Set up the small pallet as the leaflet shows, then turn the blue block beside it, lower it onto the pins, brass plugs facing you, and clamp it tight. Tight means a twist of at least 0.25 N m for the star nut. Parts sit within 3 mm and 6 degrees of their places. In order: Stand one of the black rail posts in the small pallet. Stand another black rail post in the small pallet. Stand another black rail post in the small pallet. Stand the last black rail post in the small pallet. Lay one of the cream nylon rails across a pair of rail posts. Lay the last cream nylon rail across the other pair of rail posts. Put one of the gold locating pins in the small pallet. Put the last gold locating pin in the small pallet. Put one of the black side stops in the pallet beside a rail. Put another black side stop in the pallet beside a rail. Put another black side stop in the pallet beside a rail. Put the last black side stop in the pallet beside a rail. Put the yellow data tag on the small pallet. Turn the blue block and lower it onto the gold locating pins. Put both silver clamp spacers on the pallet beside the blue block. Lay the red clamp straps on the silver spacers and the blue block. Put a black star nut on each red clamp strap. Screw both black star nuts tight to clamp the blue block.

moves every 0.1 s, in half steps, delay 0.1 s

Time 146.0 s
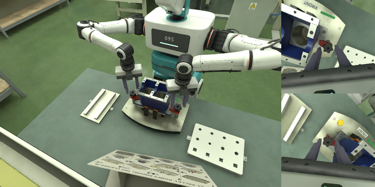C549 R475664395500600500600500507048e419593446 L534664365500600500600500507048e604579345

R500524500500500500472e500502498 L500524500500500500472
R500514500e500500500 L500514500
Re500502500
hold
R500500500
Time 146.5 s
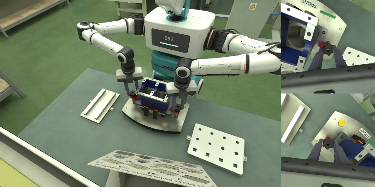C549 R475669395500600500600500507034e419594445 L534669366500600500600500507034e603581344

hold
R500500500500508500500 L500500500500508500500
R500500500500544500500 L500500500500546500500
R500500500500584500500 L500500500500586500500
R500500500500602500500 L500500500500604500500e505508497
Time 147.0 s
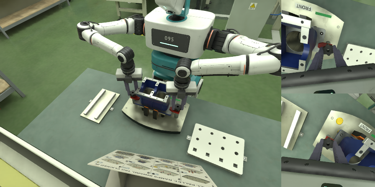C549 R475669395500600500599500484033e419594445 L534669366500600500598500483033e603581344

R500500500500606500500 L500500500500608500500
R500500500500606500500e504486499 L500500500500608500500
R500500500500606500500 L500500500500608500500
R500500500500606500500 L502500500500608500500e502508498
R500500500500606500500 L502500500500606498500
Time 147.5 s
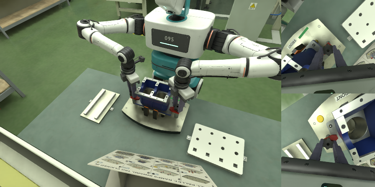C549 R475669395500600500539500408033e420592445 L534669366500600500536500407033e604585343

R500500500500606500500 L502500500500608498500
R500500500500606500500e502490500 L500500500500608500500
R500500500500604500500 L500500498500608500500
R500500500500604500500e504486501 L500500498500608500500e500506498
R500500500500606500500 L500500498500608500500
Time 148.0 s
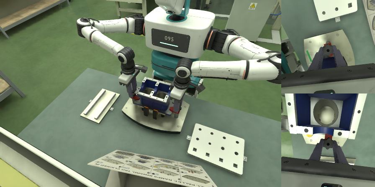C549 R475669395500600500443500418033e421589445 L534669366500600500439500421033e604588342

R500500500500606500500 L500500498500608500500
R500500500500606500500 L500500498498606500500e502506498
R500500500500606500500e504484503 L500500498498606500500
R500500500500606500500 L500500498500608500500
R500500500500606500500 L500500498500608500500
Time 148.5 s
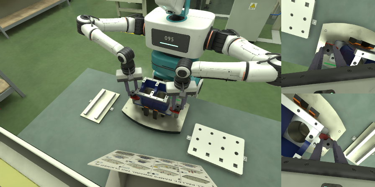C549 R475669394500600500400500505033e421586445 L534669366500600500401500511033e604590342

R500500500500606500500 L500500498498608500500e502504498
R500500500500604500500 L500500498498608500500
R502500500500604500500e506482501 L500500498500608500500
R502500500500606500500 L500500498500608500500
R502500500500606500500 L500500498500608500500e498502500
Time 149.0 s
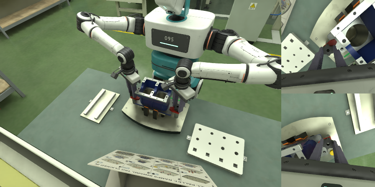C549 R475669395500600500450500587033e423583445 L534669366500600500458500591033e605593341

R502500500500606500500 L500500500500600500500
R502500500500606500500 L500500500500562500500
R502500500500598500513 L500500500500522500513
R502500500500560500500
R502500500500520500500
